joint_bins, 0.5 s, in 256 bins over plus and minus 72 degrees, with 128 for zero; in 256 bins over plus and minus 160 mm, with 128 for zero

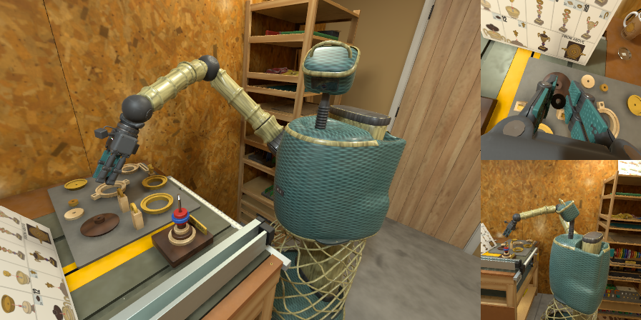R joints 139 27 50 101 -71 -46 42, 825 -30 1062, 51 21 -83, 38 -92 0, 24. Torso joints 475. Base. Camera 658 668 1401, -34 -84 -41, -93 36 4

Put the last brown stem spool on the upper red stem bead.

136 123 136 140 131 128 136 0 127 128 128 128
